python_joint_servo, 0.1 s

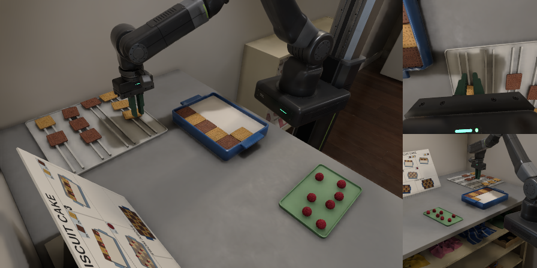R joints 1 57 57 2 66 -104, 704 -65 928, 0 4 -100, 98 21 1, 13. Torso joints 487. Base. Camera 885 628 1419, -40 -66 -64, -87 49 4
arm.servo_j([0.013, 0.993, 0.989, 0.040, 1.155, -1.814])
arm.gripper.move(0.013)
torso.move(0.487)
base.move(0.000, 0.000, 0.000)

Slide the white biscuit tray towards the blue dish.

arm.servo_j([0.060, 1.125, 0.743, 0.014, 1.267, -1.851])
